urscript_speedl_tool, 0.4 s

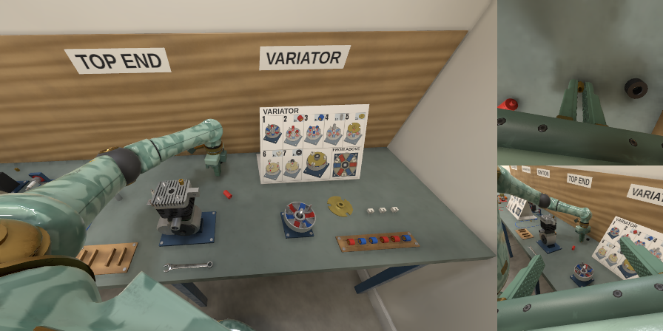R 333 211 73, -77 12 63, 56 -36 75, 110. L -131 544 516, 0 100 0, 13 0 99, 9. Base. Camera 563, 0 70 71, 100 0 0

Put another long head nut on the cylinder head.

speedl(in_tool([0.000, 0.000, 0.000, 0.00, 0.00, 0.00]), a=5) # right
rq_move(0) # right
speedl(in_tool([0.003, -0.012, -0.081, 0.01, 0.00, -0.41]), a=5) # left
rq_move(254) # left
set_base([0.000, 0.000, 0.000])
